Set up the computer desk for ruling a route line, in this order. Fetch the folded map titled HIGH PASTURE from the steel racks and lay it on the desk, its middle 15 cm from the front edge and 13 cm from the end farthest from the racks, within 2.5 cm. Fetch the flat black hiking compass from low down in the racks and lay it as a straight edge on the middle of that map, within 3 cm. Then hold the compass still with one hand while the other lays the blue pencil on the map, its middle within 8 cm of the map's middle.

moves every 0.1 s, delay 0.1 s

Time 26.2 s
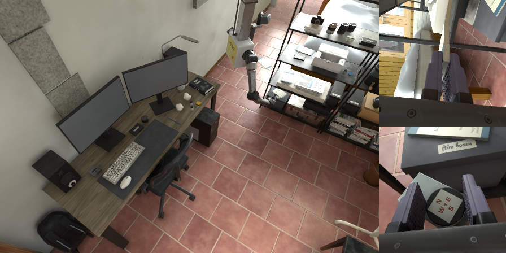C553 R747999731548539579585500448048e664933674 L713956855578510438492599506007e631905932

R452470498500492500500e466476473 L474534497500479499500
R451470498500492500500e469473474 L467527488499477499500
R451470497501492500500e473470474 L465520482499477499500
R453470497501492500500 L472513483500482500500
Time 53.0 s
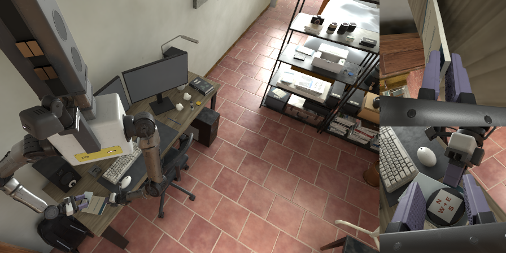C553 R338842364578539549553500415048e254763370 L356878375414551504551586497020e452795370

L498506500500500492500
L498507499500500491500
L499507500500500491500
L499507500500500490500
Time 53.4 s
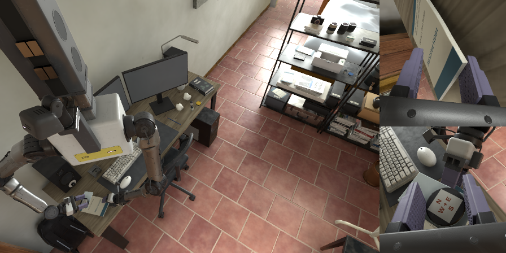C553 R338842364578539549553500415048e254763370 L355880374421562504561579497050e451796373

L498507500500500490500
L498507499499500490500
L499508499499499490500
L502507499500499491500
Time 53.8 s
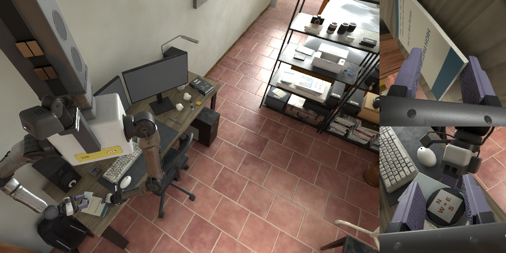C553 R338842364578539549553500415048e254763370 L354884374432573503573569497050e449799379

L504505499500500493500
L508503497500500494500
L511503497500500495500
L513502497500500496500
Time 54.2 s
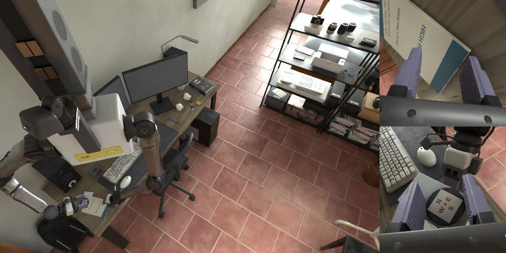C553 R338842364578539549553500415048e254763370 L357886374439579503579561497050e450799381

L512502496499500496500
L509501497500500497500
L506501499500500498500
hold
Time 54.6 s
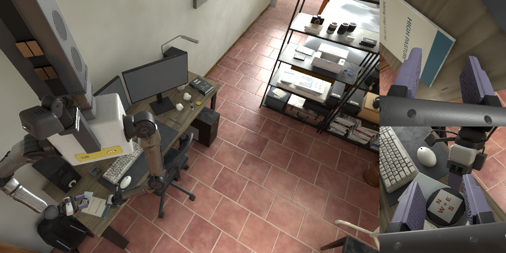C553 R338842364578539549553500415048e254763370 L362886372443582503582558496050e453799381

hold
L500500500
hold
L500500500500500500520
L501498500
L504494499
